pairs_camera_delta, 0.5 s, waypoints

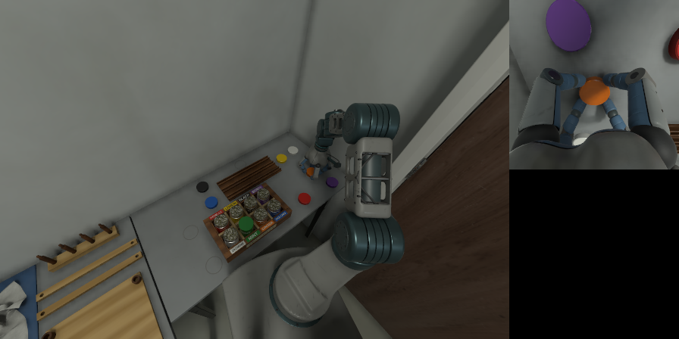R 280 8 954, 0 63 77, -99 -11 9, 49, tips 0 -33 156, 34 0 157, 0 35 157, -34 0 157. Base. Camera 757, 0 -64 -77

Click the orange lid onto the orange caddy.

position x=-40 y=+5 z=-56 rotation rx=+0.2 ry=-0.9 rz=+0.4 grip=-15 thumb thumb_x=+0 thumb_y=+22 thumb_z=-10 index index_x=-34 index_y=+0 index_z=-18 middle middle_x=+0 middle_y=-36 middle_z=-19 ring ring_x=+36 ring_y=+0 ring_z=-18 | base forward=+0 left=+0 turn_left=+0.0
